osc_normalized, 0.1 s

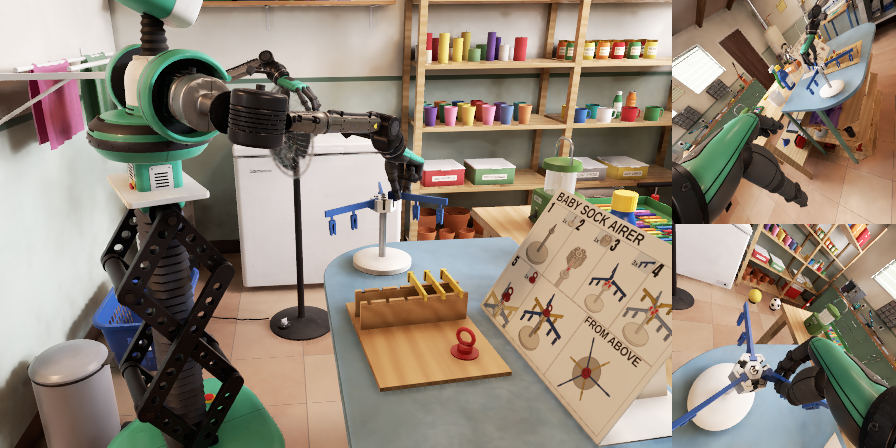R 465 -365 198, 8 3 -100, 90 42 9, 2, tips 15 38 124, 23 54 125, 7 55 125, -10 43 56, -22 42 51. L 495 222 306, 8 -25 -97, -33 91 -26, 96, tips 15 12 123, 21 -106 124, 4 -106 125, -13 -107 122, -28 -104 102. Base. Camera -303 -1360 585, 48 81 -35, 86 -51 -1

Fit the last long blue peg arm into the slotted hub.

[0.001, 0.001, -0.008, 0.000, 0.000, 0.000, 1.00, 0.000, 0.000, 0.000, 0.000, 0.000, 0.000, 0.000, 0.000, 0.000, 0.000, 0.000, 0.000, 0.000, 0.000, 0.000, 0.000, 0.000, 0.000, 0.000, 0.000, 0.000, -1.00, 0.000, 0.000, 0.000, 0.000, 0.000, 0.000, 0.000, 0.000, 0.000, 0.000, 0.000, 0.000, 0.000, 0.000, 0.000, 0.000, 0.000, 0.000]
